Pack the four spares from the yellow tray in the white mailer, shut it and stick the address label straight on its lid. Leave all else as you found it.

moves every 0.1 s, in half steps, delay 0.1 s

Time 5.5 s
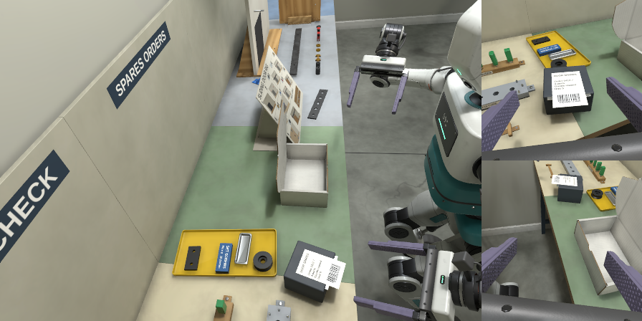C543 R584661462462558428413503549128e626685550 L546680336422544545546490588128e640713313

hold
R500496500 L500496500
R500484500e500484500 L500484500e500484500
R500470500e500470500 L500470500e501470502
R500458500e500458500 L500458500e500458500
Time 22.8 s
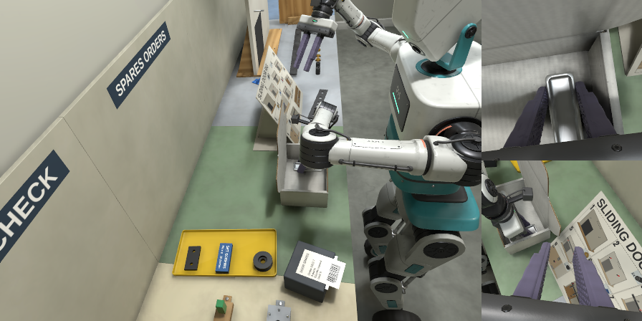C543 R534645511457578455428500569034e610645566 L527721463470595505518500598041e529632391

hold
hold
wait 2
L500490500
L502476499
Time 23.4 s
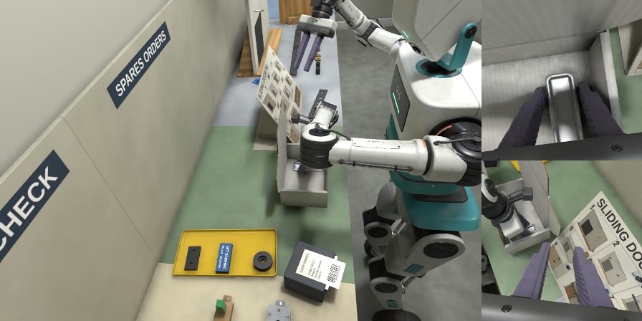C543 R534645511457578455428500569034e610645566 L527721463470595506518500598049e529632391

L502456499
L504438499
L506418498
L505404492500500500531
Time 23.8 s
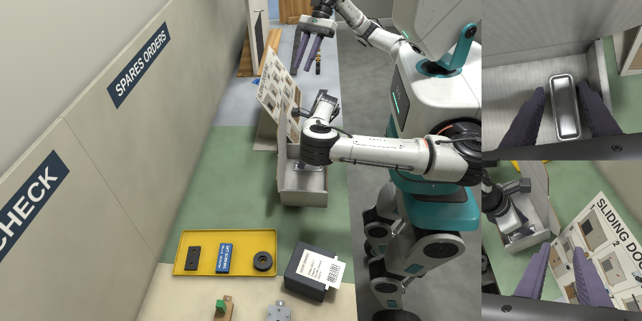C543 R534645511457578455428500569034e611645566 L528710463470595506518500598049e529624389

L506412466501496502500
L506430436499494503500
R499500498 L498454411499492503500e497464420
L491474397499492503500e500474404
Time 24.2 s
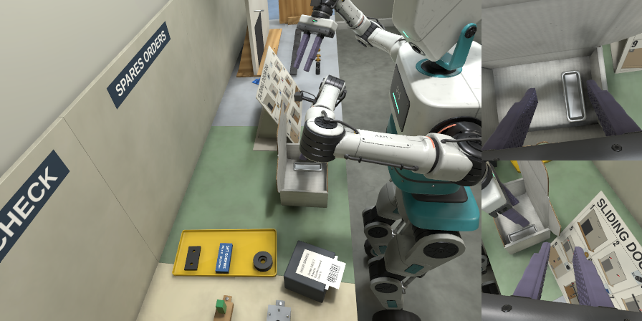C543 R534645511457578455428500569034e611645566 L529693456468595505516500599080e529617381

L485490392499492503500e504486398
L481498392499490503500e510498396
L475502394499490503500e517502393
L472506393499492503500e527508389
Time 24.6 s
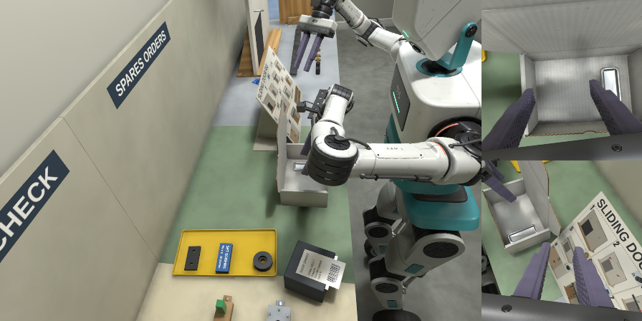C543 R534645511457578455428500569034e611645566 L526689433466594504510500600080e530613359

L467508395499492503500e534512393
L462510399499490503500e541516399
L454510402499490503500e548518405
L451510403499492503500
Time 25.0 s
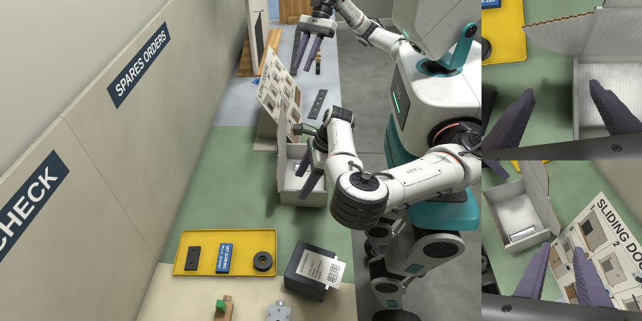C543 R534645511457578455428500569034e611645566 L518691408463593502503499600080e541617330

L445510405499492503500
L440510409499490503500
L435510413497490503500
L429508420498492505500
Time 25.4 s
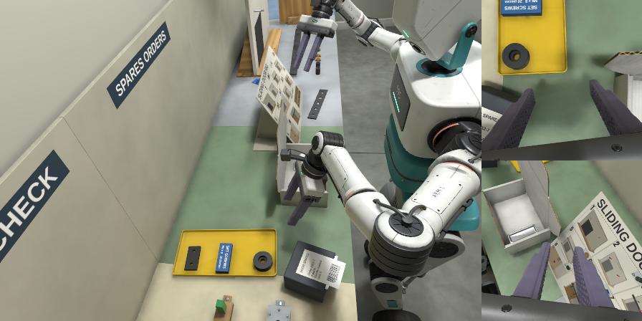C543 R534645511457578455428500569034e611645566 L506693387462592499496500600080e552622315

L427504425500492504500e532508471
L430504433e523506481
L447514445499496503500e515506488
L468528461
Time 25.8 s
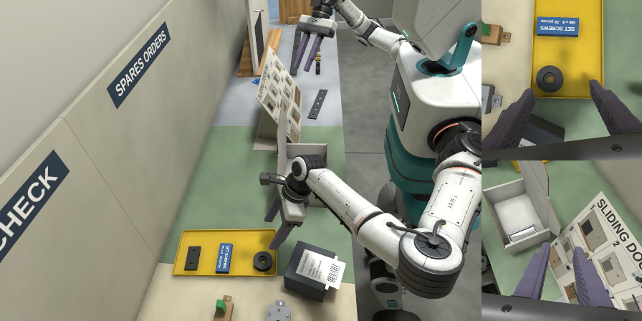C543 R534645511457578455428500569034e611645566 L491695371460592497492500600080e558624310

L485526478
L497522493
L500512500
hold
